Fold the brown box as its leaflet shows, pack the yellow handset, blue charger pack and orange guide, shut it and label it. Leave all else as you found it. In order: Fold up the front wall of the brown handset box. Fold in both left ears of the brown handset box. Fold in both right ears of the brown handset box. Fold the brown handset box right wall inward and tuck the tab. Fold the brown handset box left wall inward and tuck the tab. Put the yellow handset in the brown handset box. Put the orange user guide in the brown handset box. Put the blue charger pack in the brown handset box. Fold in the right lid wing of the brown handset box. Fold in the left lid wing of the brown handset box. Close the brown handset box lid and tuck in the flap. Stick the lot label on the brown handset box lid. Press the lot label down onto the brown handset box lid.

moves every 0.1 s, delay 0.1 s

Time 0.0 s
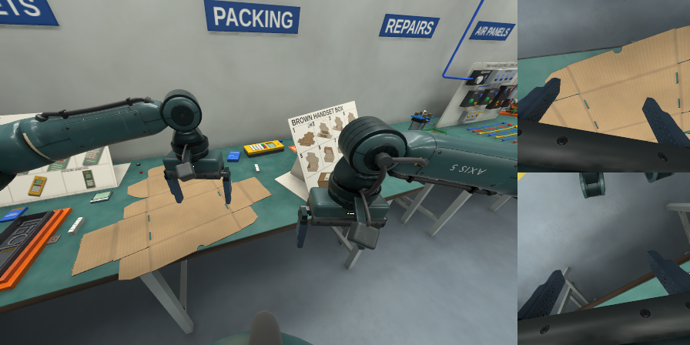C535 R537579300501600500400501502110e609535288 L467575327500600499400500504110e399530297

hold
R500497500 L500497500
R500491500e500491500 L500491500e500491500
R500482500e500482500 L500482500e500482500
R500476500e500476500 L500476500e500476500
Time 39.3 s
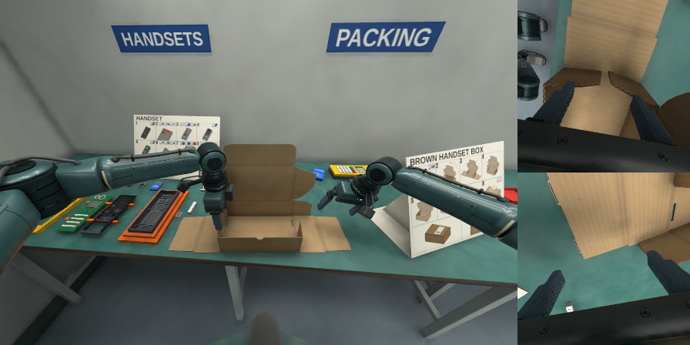C535 R568614358476593528403475499110e617560277 L472607341500600500502500600075e407545303

R489515530503501504500
R479509518
R478504501
R486502483
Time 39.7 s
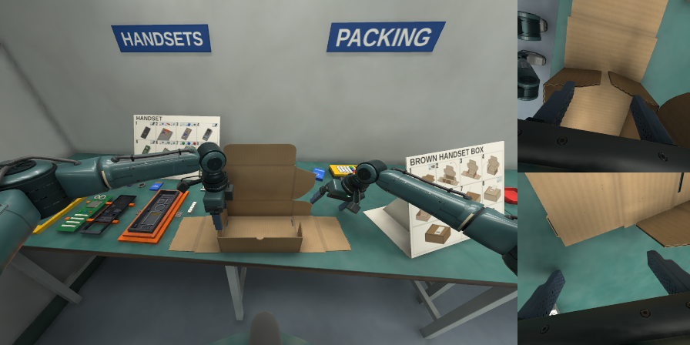C535 R562618365472591530404472499110e612563283 L472607341500600500502500600075e407545303

R493502472501501499500
R492501470502501498500e516494484
R485499473502500495500e509495491
R480497477503500491500
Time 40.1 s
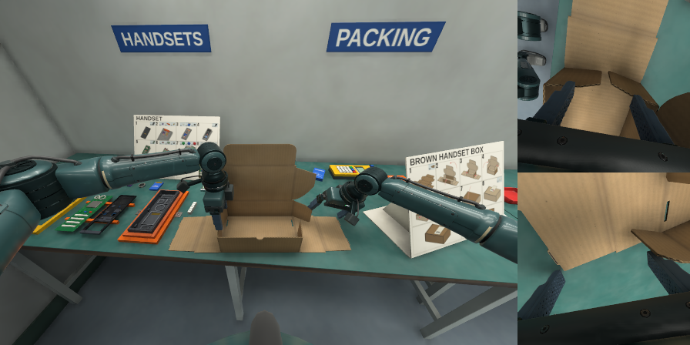C535 R558618354476591533403475499110e617562277 L472607341500600500502500600075e407545303

R475495484503500488500
R472495490504501487500
R470495497504501488500
R469495504504500489500
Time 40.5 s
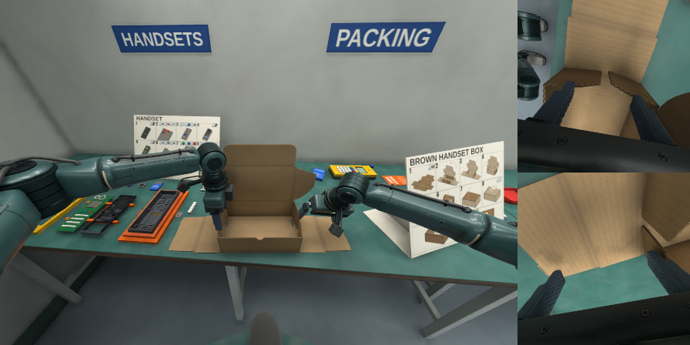C535 R549616349490592538401490499110e614562281 L472607341500600500502500600075e407545303

R471496512503500491500
R474498519502500495500
R483491513499499498467
R496477496494499500500
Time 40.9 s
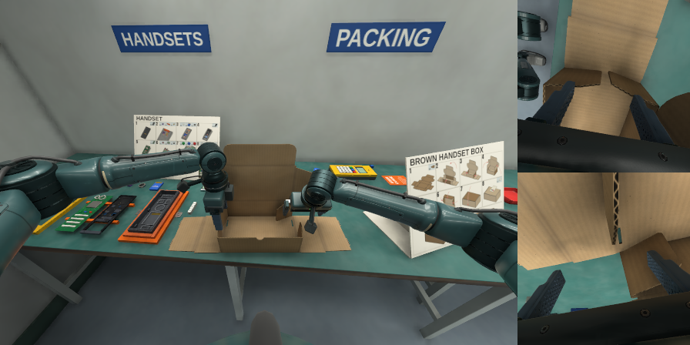C535 R537614354500591542400501499110e602563291 L472607341500600500502500600075e407545303

R508468483490500501460e509480500
R519468478487500500460
R528476480484500500460
R537485483482500500460
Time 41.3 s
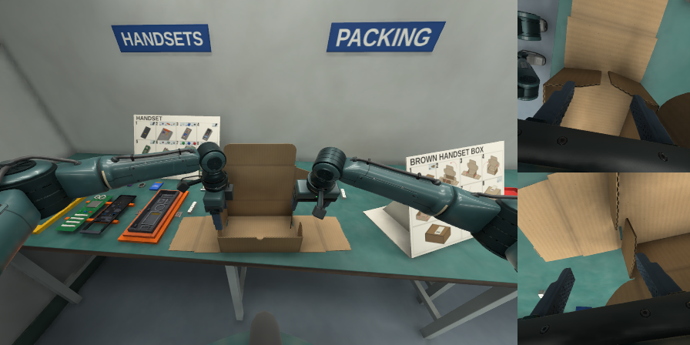C535 R542602347500596528400501499078e603557292 L472606341500600500502500600075e407545303

R543496488483500500460
R544504493487500500460
R544509497491500500460
R544512500494500500460
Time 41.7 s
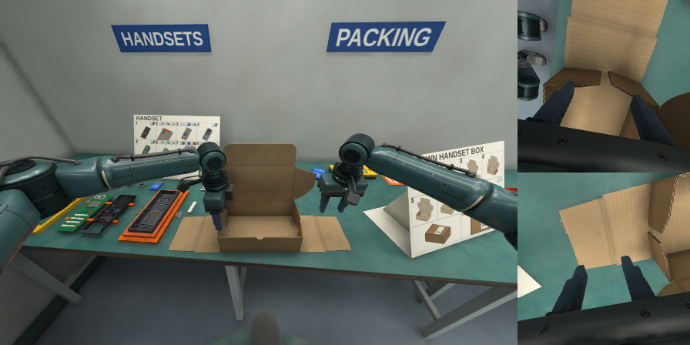C535 R561601342500600506400500499037e612554285 L472606341500600500502500600075e407545303

R540515501495500500463
R534519501496500499500
R526522501497500499500
R516524501e504503494
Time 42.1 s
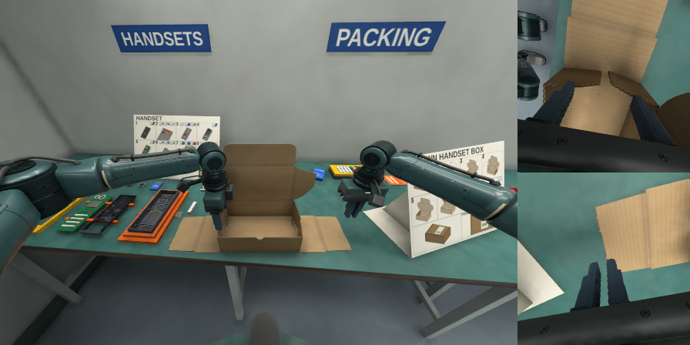C535 R576608342500600500400500498001e616555280 L472606341500600500502500600075e407545303

R508525501
R503525501
R500526501
R500526501
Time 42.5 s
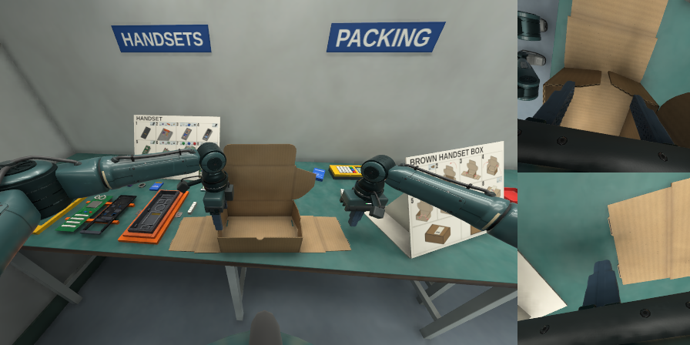C535 R578618342500600500400500498000e617557279 L472607341500600500502500600075e407545303

R500520501
R499510501
R499503501
hold
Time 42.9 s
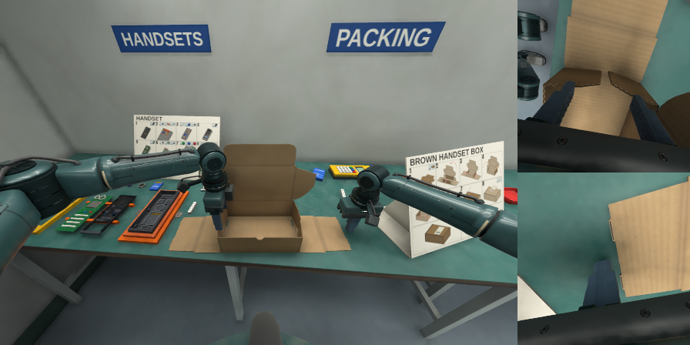C535 R578624343500600500400500498000e616561279 L472607341500600500502500600075e407545303

hold
R499504500
R498507499
R496508499500501500500
R494506499
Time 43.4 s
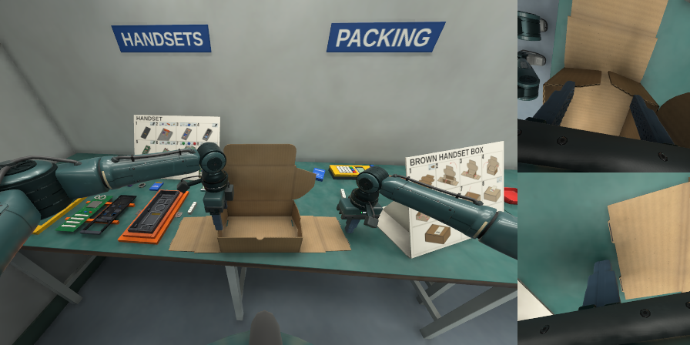C535 R578626342500600500400500499000e615561279 L472607341500600500502500600075e407545303

R491504499
R488503499500499502500
R489496500502499506500
R491487500504500512500
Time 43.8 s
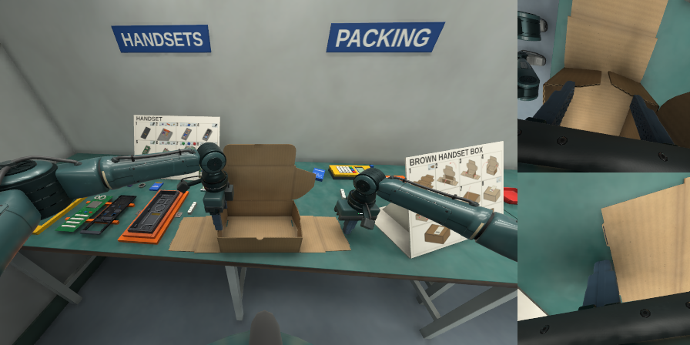C535 R575626342500600501400500499000e616562279 L472607341500600500502500600075e407545303

R489480500507501521500
R484478500509501527500
R477483500508501526500
R472488500504500522530
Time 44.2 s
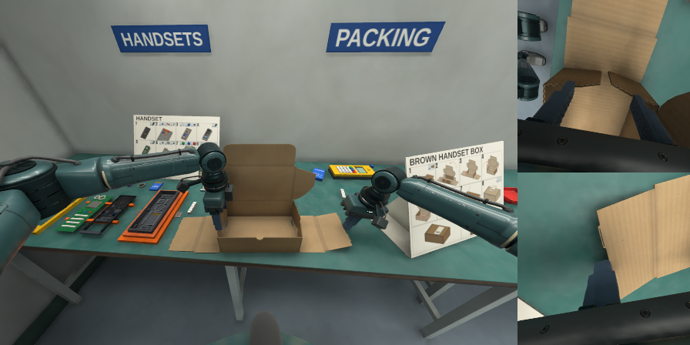C535 R573619342476597510403476500000e621561271 L472607341500600500502500600075e407545303

R468486500499499515500e498501503
R471481500495498507540e493498513
R475473500492496503540e489494521
R475471501490495502540
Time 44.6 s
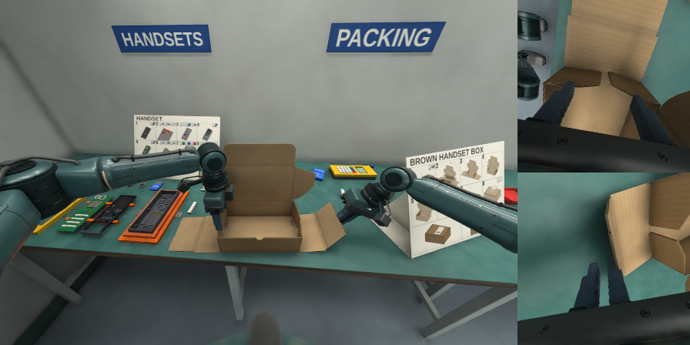C535 R562611342456590509410456499021e621560273 L472607341500600500502500600075e407545303

R470476501493496501535
R464485501
R460494500
R460500500
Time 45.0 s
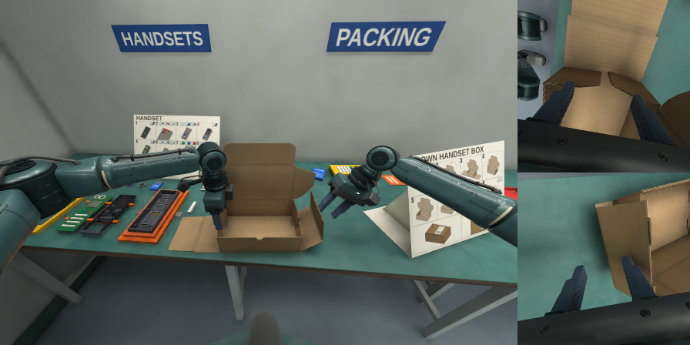C535 R549602342455589500411455499057e614559281 L472606341500600500502500600075e407545303

R460507500
R463511500
R470512500499500498500
R478511500499500495500
